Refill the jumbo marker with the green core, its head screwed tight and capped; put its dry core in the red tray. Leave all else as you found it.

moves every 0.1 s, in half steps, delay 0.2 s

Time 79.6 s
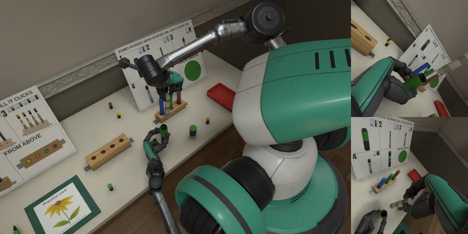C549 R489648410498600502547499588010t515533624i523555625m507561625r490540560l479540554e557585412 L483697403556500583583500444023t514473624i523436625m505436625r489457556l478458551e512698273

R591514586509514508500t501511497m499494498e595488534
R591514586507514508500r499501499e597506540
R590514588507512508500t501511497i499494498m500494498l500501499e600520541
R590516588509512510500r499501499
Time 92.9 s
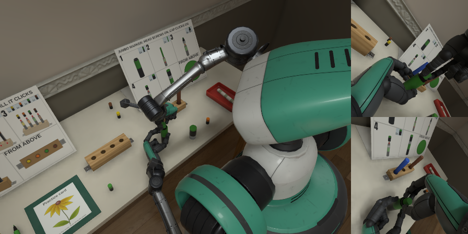C549 R483683404502600498533501594018t515528624i524559625m506563625r490543556l478542551e545606415 L483697403556500583583500444023t514473624i524436625m506435625r489457556l478458551e513698273

R500492500498496501500r500498506l501499506
R500476500498490501500r500499505
R505458503501480502500l500501503
R516446503501468502500r500500502l500500502
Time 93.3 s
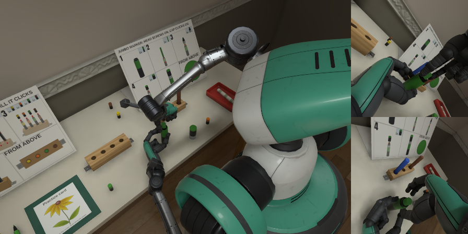C549 R483682404502600497532502595041t515518624i524575625m506575625r490541562l478539556e545605415 L483697403556500583583500444023t514473624i524436625m506435625r489457556l478458551e513698273

R539454510501458502500r500500501
R569482519500452500500
R585514522500450500500
R587538522500450500500
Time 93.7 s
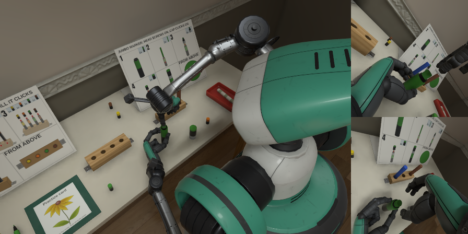C549 R486673405501600498511502599042t515518624i524575625m506575625r490540566l478539559e553598419 L483697403556500583583500444023t514473624i524436625m506435625r489457556l478458551e513698273

R578550519500450500500
R568556514501454502500
R554550510501462502500
R540538506500474500500
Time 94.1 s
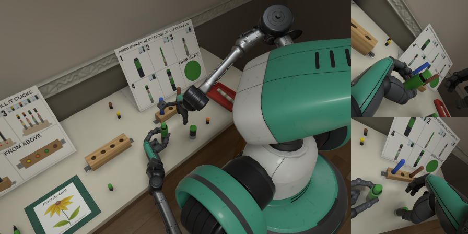C549 R504679409501600499475501597042t515518624i524575625m506575625r490540566l478539559e573597430 L483697403556500583583500444023t514473624i524436625m506435625r489457556l478458551e513698273

R523522505499486498500
R509510503 Lt501461482m499520490
hold
hold
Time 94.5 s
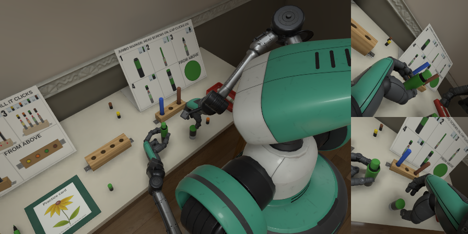C549 R512687411500600500455500589042t515518624i524575625m506575625r490540566l478539559e584600435 L483697403556500583583500444023t514473624i524436625m506435625r489457556l478458551e513698273

hold
R498520501t500502500m500499500
R497540499t501509499i499496500m500496499r500500499l501500499e477514501
R497560499t500502500i500498500m500498500r500500501l501500500e470524504
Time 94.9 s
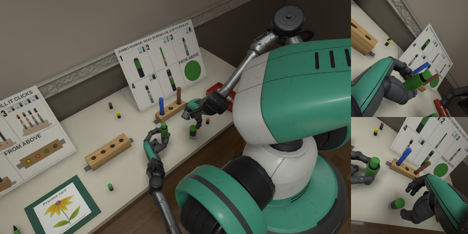C549 R513688411500600500455500589042t515518624i524575625m506575625r490540566l478539559e584600435 L483697403556500583583500444023t514473624i524436625m507435625r489457556l478458551e513698273

R497566499t501507499i499497500m500497499r500500499e468532504
R497564499501500502500t500498500i500499500m500500501r500500501 Lt502461483m498519491
R499556498
R500542500
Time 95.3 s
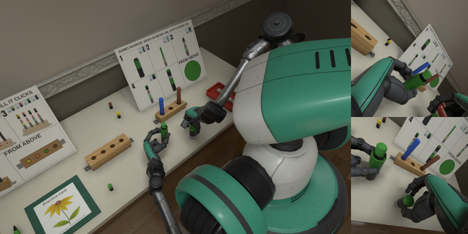C549 R512701411501600500455501589033t515524624i523572625m506572625r490540566l479539559e578605435 L483697403556500583583500444023t515473624i524436625m507435625r489457556l478458551e513698273

R500532500t500501501i500498500m500497500
R500518500t500504500i500495500m500494499
R500506500
Rt500505500i500495500m500495500
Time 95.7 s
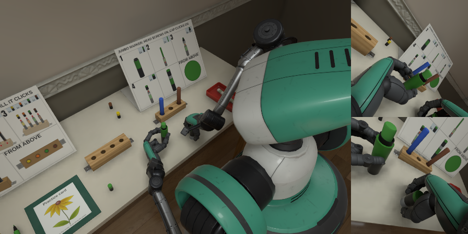C549 R512709411500600500455500589033t515522624i524571625m506571626r490540566l479539559e574611436 L483697403556500583583500444023t515473624i524436625m507435625r489457556l478458551e513698273

Ri500495500m500496500
Rt500499500i500495500m501500500
Ri500495500m500501500
R500498500500498500500t501512497i499497499m500495498r500500499l500500499
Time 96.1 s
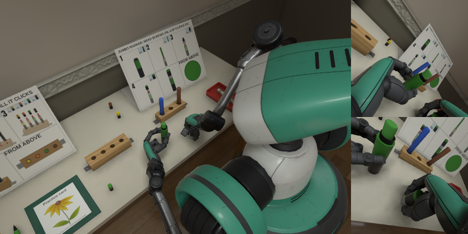C549 R512709411500600500455500589025t515526625i524565625m506566626r490540566l479539559e573612436 L483697403556500583583500444023t515473624i524436625m507435625r489457556l478458551e513698273

R500486500500494500500t502522494i499494497m499490496r500500497l500500497
R500472500500488500500t501516496i499497498m500493498
R500454500500478500500t501516496i499493498m500492498r500500497
R500440500499468498500t501518495i499491498m500491497r500500497l501501498
